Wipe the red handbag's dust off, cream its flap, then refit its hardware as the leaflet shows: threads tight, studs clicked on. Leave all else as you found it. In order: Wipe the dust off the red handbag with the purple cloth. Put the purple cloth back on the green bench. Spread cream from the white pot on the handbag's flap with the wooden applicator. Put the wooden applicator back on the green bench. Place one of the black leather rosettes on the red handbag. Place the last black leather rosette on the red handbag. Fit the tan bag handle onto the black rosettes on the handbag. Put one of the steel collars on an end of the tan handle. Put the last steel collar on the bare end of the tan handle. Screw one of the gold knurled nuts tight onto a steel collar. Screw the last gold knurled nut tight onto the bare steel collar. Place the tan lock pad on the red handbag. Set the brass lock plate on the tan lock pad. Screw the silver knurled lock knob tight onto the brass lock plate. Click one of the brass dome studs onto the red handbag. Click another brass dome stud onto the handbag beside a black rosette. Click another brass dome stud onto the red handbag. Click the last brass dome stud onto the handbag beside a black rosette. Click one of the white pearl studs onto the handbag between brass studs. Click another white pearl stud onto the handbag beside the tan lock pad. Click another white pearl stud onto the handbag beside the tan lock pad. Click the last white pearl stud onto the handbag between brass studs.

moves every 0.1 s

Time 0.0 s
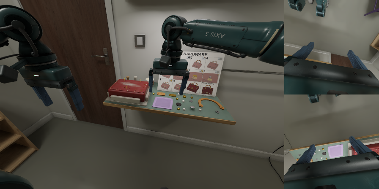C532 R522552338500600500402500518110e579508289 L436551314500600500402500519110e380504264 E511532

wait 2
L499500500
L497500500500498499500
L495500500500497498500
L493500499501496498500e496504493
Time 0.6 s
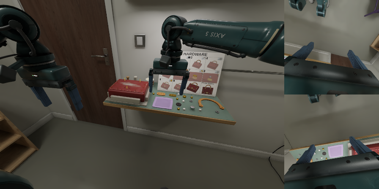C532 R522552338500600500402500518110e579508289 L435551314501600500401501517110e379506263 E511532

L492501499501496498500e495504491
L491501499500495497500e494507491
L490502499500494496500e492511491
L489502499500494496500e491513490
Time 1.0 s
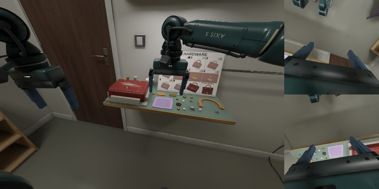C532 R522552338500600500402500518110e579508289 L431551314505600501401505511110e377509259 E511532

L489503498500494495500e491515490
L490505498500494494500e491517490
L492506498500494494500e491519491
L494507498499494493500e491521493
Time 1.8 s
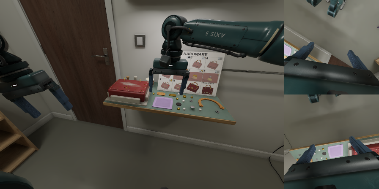C532 R522551338500600500402500518110e579508289 L426557313525597501403525494110e370526254 E511532

L508510501498499493500e496528509
L511510502498501494500e498526513
L514509503498502494500e499523515
L517507503498503494500e501520517
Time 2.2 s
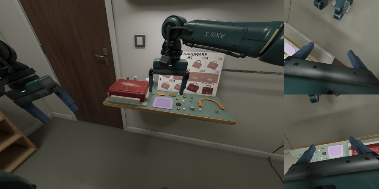C532 R522552338500600500402500518110e579508289 L430561313535594499407535493110e369537258 E511532

L519506503498504496500e504518520
L521505503499504497500e505515523
Re501499499 L522503504499505499500e507510524
L522502503499506500500e508505525
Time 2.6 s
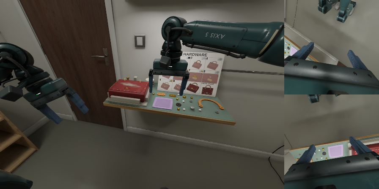C532 R522552338500600500402500518110e579508289 L437563315539592495408539497110e371544267 E511532

Re500499499 L523500503500507502500e510501527
Re500499499 L523499503500507503500e511497527
Re500500499 L520498502501506504500e511493524
Re500500499 L518498502501506505500e511490522
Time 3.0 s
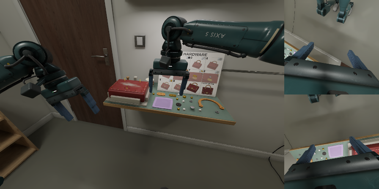C532 R522552338500600500402500518110e579508289 L447563316535593491407535507110e375543278 E511532

L516497501502506506500e512487520
L514497501502505507500e512484518
L512497501502504508500e511483516
L510496501503503508500e512481514
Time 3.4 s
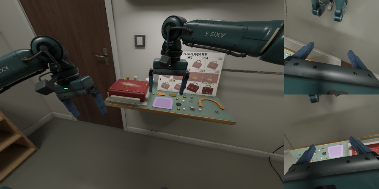C532 R522552338500600500402500518110e578508289 L453562317524597491404525515110e380536287 E511532

L507496501503503508500e511480511
L505496501503502508500e510482509
L503496502503501507500e509482506
L502496502503501507500e508484505
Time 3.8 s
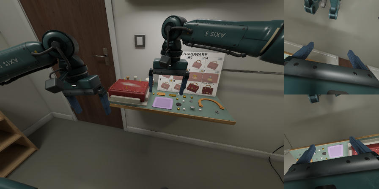C532 R522552338500600500402500518110e578508289 L456560317513599494403514518110e384528290 E511532

L501496502503501507500e507485504
L500497502503500506500e506486502
L500497501502500505500
L500497501502500504500e503490500
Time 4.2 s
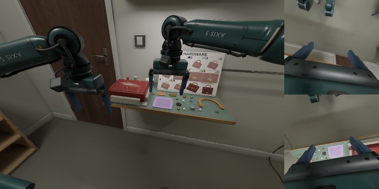C532 R522552338500600500402500518110e578508289 L456559318503600498402503519110e387523292 E511532

L500498501
L500499500501500502500
hold
L500500500
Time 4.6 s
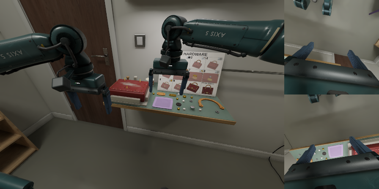C532 R522552338500600500402500518110e578508289 L456558318500600500402500519110e388520292 E511532

hold
hold
R500498500 L500498500
R500492500e501495501 L500492500e499491499
R500484500e501486501 L500484500e499482499
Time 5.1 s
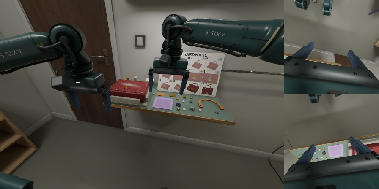C532 R522551338500600500402500518110e578509289 L456558318500600500402500519110e388521292 E511532

R500478500e500479500 L500478500e500477499
R500475500e499477499 L500475500e500477500
R500475500e499478500 L500475500e500478500
R500477500e500478500 L500477500e500478500
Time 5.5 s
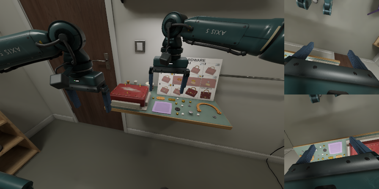C532 R522550338500600500402500518110e578509289 L456556318500600500402500519110e388521292 E511532

R500478500e500478500 L500478500e500478500
R500479500e500478500 L500479500e500479500
R500479500e500479500 L500479500e500479500
R500481500e500480500 L500481500e499480500
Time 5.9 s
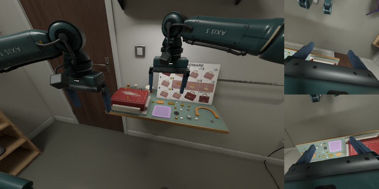C532 R522550338500600500402500518110e578508289 L456556318500600500402500519110e388519292 E511532

R500485500e501482501 L500485500e499481500
R500493500e502489501 L500493500e499488500
hold
hold
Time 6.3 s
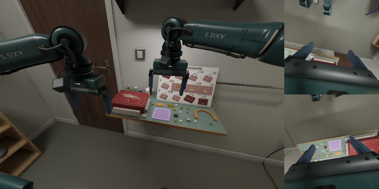C532 R522552338500600500402500518110e579508289 L456559318500600500402500519110e388520292 E511532

hold
hold
hold
B504502500
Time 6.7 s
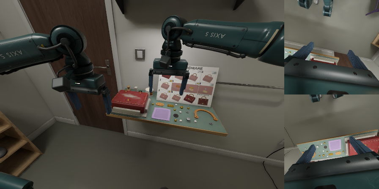C532 R522552338500600500402500518110e579508289 L456558318500600500402500519110e388520292 E511532

B512506499
B522510498
B531514498
B539518497
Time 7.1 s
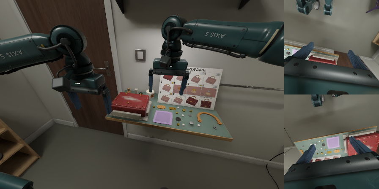C532 R522552338500600500402500518110e579508287 L456558318500600500402500519110e388520290 E511532

B546522497
B552525496
B557527496
B560529496
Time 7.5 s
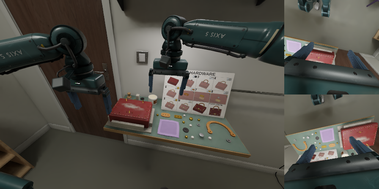C532 R522552338500600500402500518110e579508289 L456558318500600500402500519110e388520292 E511532

B563530496
B563530495
B563529495
B561529496
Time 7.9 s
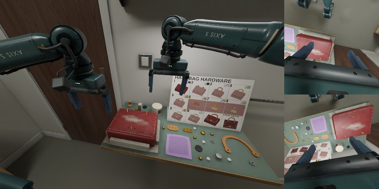C532 R522552338500600500402500518110e579508289 L456558318500600500402500519110e388520292 E511532

B557527496
B552525496
B546521497
B539518497
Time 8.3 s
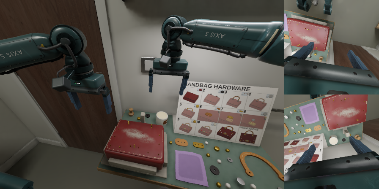C532 R522552338500600500402500518110e579508287 L456558318500600499402500519110e389520289 E511532

B531514498
B522511498
B512506499
hold
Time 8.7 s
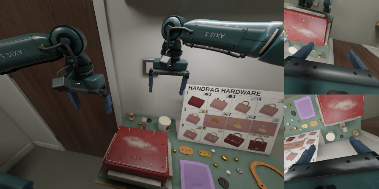C532 R522552338500600500402500518110e579508289 L456558318500600499402500519110e388520291 E511532

hold
hold
hold
hold
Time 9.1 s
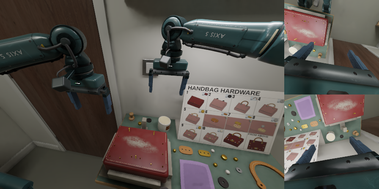C532 R522552338500600500402500518110e579508289 L456558318500600500402500519110e388520292 E511532

E494503
E474514
E446528
E424540
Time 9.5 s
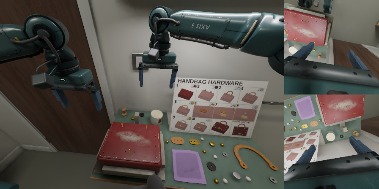C536 R508550341500600500400500505110e570507299 L445557312500600500400500507110e381519277 E504536

E423540
E444529
hold
hold
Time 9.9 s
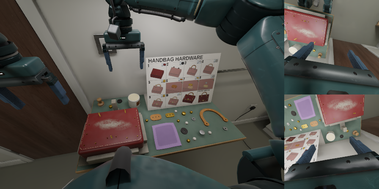C543 R483548341500600500402500483110e553504314 L427554299500600500401500484110e373516251 E491543

hold
hold
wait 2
R507510495 L492504495500501500500
R514521489 L484509490500502500500
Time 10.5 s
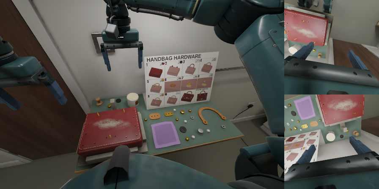C543 R482549340500600500402500481110e553505315 L425555297500600500401500483110e372517248 E490543

R521531484 L476519485500504500500
R525536481500501500460 L471527482500506500500
R527539480500501500460 L470532481500506500500
R527539480499500500460 L471532481500505500500
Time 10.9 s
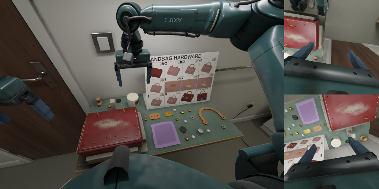C543 R491562334500600501402500482103e566510317 L416563291500600500401500489110e367527235 E490543

R527539480499500500460e528513499 L471532482500505501500
R527540479500501500461e527512497 L472530483500505501500
R526538479500501500500e526513497 L479523487500504500500
R527539480e525516497 L486516491
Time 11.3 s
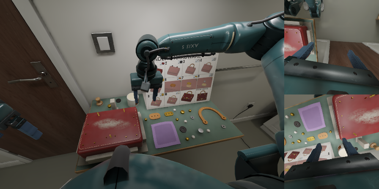C543 R502578325500600501402500483067e579516316 L404576284500600500400500496110e365536220 E490543

R527539481e524516496 L493507496500501501500
R527539480
R527538480 L500500500
R527539480500501499500
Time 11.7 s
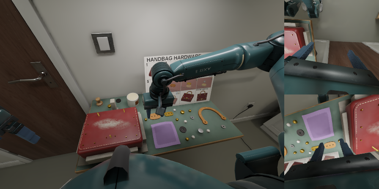C543 R514595317500600500401500483050e588523314 L402579282500600500400500498110e366537218 E490543

R527538480
R525535481
R520528485
R514520490
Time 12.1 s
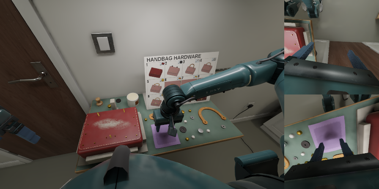C543 R525612309500600500401500484050e596531311 L402579282500600500400500498110e365537218 E490543

R507510495
hold
hold
hold
R499502501
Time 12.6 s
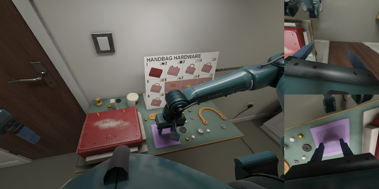C543 R527614307500600500401500484050e598533311 L402579282500600500400500498110e366537218 E490543

R498506501
R498510501499501500500
R499509501
R500507500
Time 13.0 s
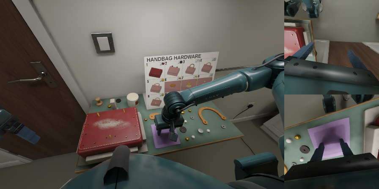C543 R527617308500600499401500485050e596534312 L402579282500600500400500498110e366537218 E490543

R500505500
R500503500
R500502500
R500502500500500500490
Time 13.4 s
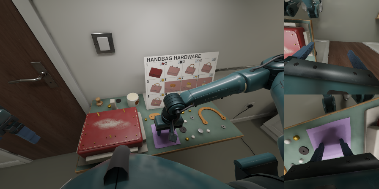C543 R527619308500600500401500485050e596535312 L402579282500600500400500498110e366537218 E490543

R500502500500500500490
R501502500500500500490
R501502500500500500490
R501502500500500500490
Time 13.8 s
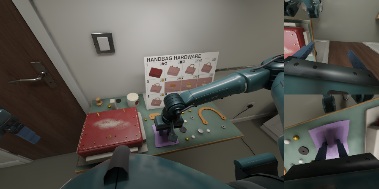C543 R527619308500600500401500485031e596535312 L402579282500600500400500498110e366537218 E490543

R500502500500500500490
R500502500500500500490
R501502500500500500490
R501502500500500500492
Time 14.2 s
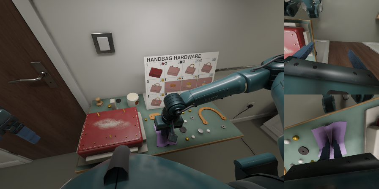C543 R527619308500600500401500485012e596535312 L402579282500600500400500498110e366537218 E490543

R501502500500500500494
hold
hold
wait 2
R500501500500500499490
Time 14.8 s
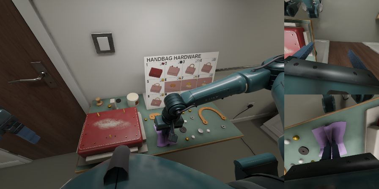C543 R527619308499600500401500485005e597535311 L402579282500600500400500498110e366537218 E490543

R500502500
hold
hold
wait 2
R500487500
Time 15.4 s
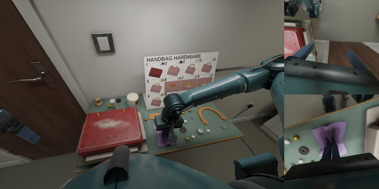C543 R527619308500600500401500485004e596535312 L402579282500600500400500498110e366537218 E490543

R499471500
R492459502
R483454504500499500500
R473456507
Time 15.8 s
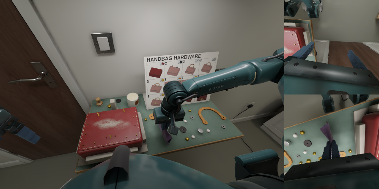C543 R523603309500600500401500484004e596528311 L402579282500600500400500498110e365537218 E490543

R465459509499498500500e470477512
R461463510499498500500e465477512
R459464510500498501500e463478510
R459468510500498500500
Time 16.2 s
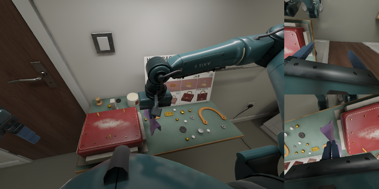C543 R508587312500600499402500482004e582518316 L402579282500600500400500498110e366537218 E490543

R459474510500498500500
R467498505
R476521499
R479531496
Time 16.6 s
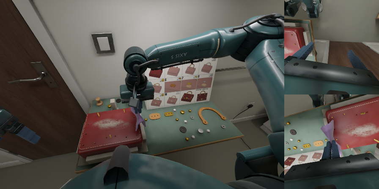C543 R494585314500600499402500480004e568517319 L402580282500600500400500498110e366537218 E490543

R478529496
R480524496
R484518497
R491510498
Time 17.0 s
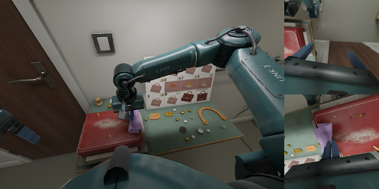C543 R485595312500600499402500480004e558523322 L402580282500600500400500498110e366537218 E490543

hold
R500501500
hold
hold
hold
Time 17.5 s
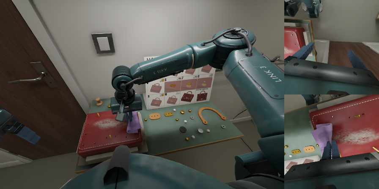C543 R484596312500600499402500480004e557523322 L402580282500600500400500498110e366537218 E490543

R501501499
hold
hold
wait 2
R499501500
